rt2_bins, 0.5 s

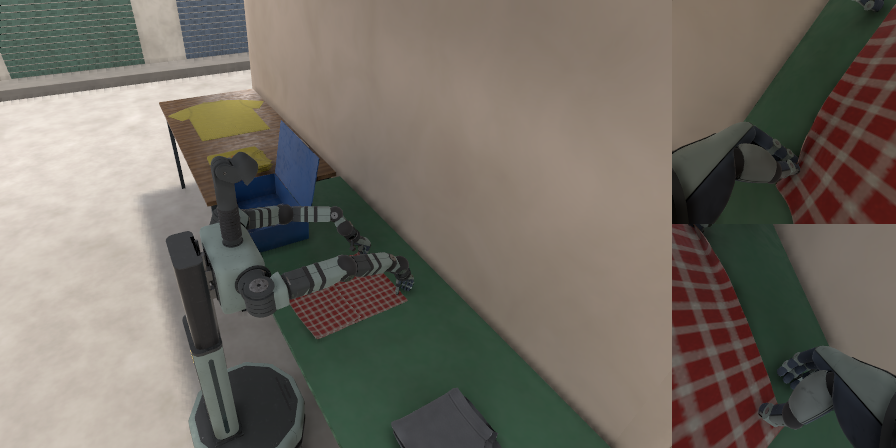R 691 -122 21, -16 -8 -98, 90 41 -17, 40, tips 12 13 104, 18 65 105, 3 65 105, -11 65 103. L 660 142 16, -2 1 -100, -100 6 2, 0, tips 13 -35 105, 18 -41 105, 4 -40 105, -11 -39 102. Base. Camera -162 -1161 1330, 37 71 -59, 89 -45 2

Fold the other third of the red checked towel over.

0 128 131 131 128 127 126 127 128 128 128 128 128 128 128 128 128 128 128 128 124 127 133 128 128 126 255 128 128 128 128 128 128 128 128 128 128 128 128 128 128 128
